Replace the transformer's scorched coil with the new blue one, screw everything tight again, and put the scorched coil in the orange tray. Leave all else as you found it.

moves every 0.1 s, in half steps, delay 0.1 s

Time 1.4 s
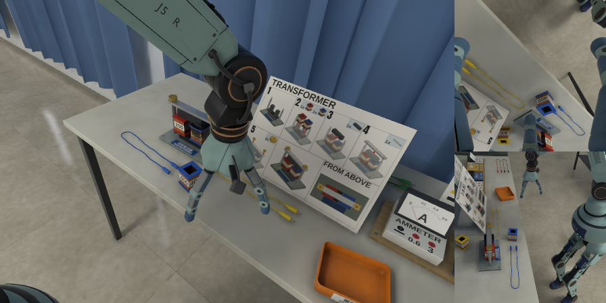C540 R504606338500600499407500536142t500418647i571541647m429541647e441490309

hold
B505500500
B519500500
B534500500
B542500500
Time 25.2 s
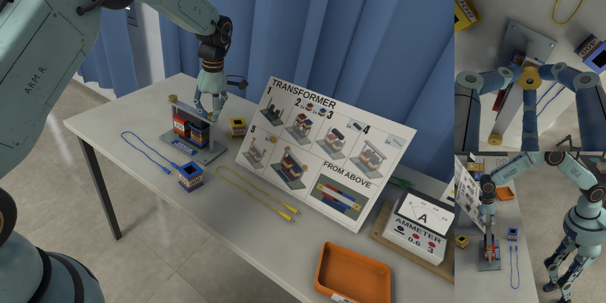C540 R495618431500600500430500428023t500480645i517510645m483509645e453517365

hold
R502496499
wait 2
R502496499500508500500t500507498i492493496m509496496
R502496499500518500500t500499500i499500500m501500500
R502496499500546500500t500498500i502501500m498501500
R502498499500578500500t500496500i503502500m497501500
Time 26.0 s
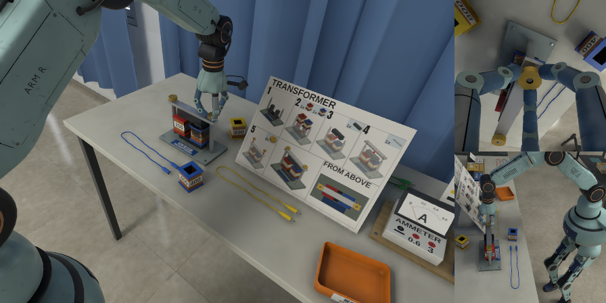C540 R495618431500600500426500433025t500479646i518510646m483510646e453517365

R502500499500600500500t500494500i506504500m494502500
R500500500500612500500m493503500
R500500500501618502500t500496501i504503501m495503500
R498500501501616502500
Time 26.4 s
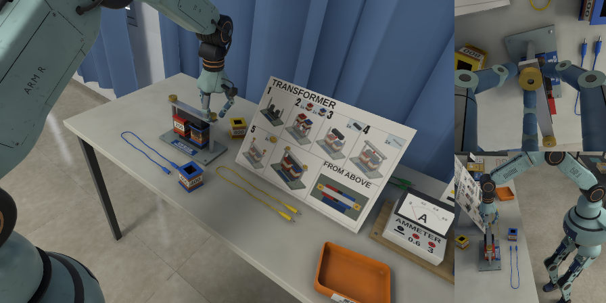C540 R495618431500600500400500497037t500473646i523513646m477513646e453516364

R500500500499618503500i501501500
R500500500498618501500
R500500500498618501500i501500500
R500500500501620502500
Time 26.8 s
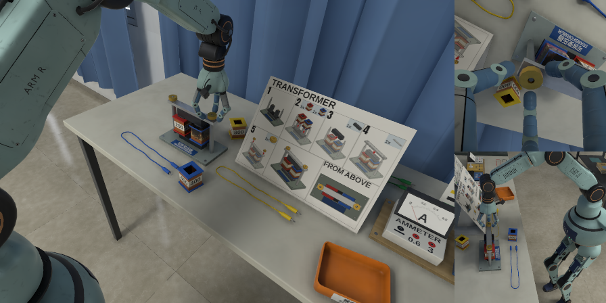C540 R495618431500600500434500575042t500471647i525515646m474515646e453516365

R500500500501620502500
R500500500500620500500
R500500500500620500500
R500500500501618502500
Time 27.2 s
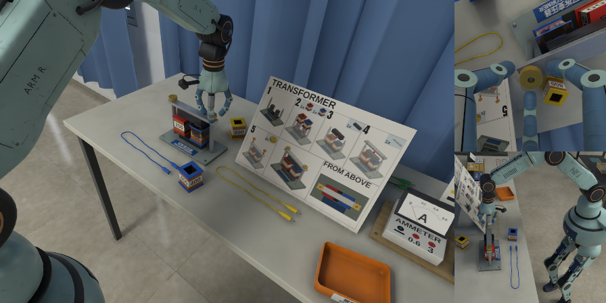C540 R495618431500600500518500598043t500471647i525514646m474515646e453516365

R500500500501618502500
R500500500498618501500
R500500500498620501500
R500500500501618502500
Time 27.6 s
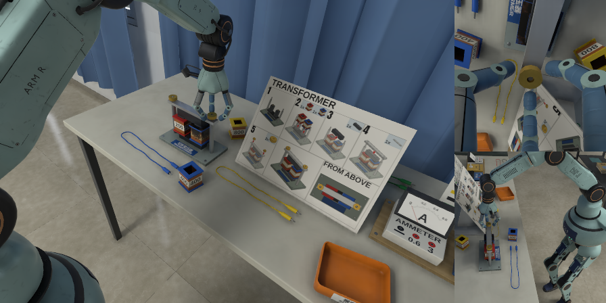C540 R495618431500600500588500548043t500471647i525514646m474515646e453517365

R500500500501618502500
R500500500500618500500
R500500500500618500500
R500500500500618500500
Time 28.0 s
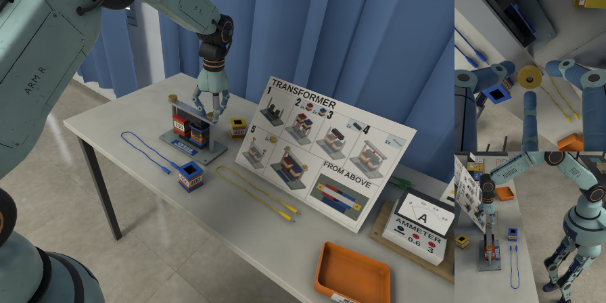C540 R495618431500600500592500461043t500471647i525514646m474515646e453517365

R500500500500620500500
R500500500500616500500
R500500500500596500500
R500500500500572500500
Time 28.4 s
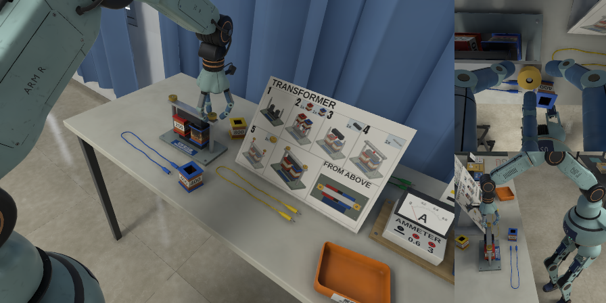C540 R495618431500600500528500404043t500471647i525514646m474515646e453516365

R500500500500540500500
R500500500500514500500
hold
hold
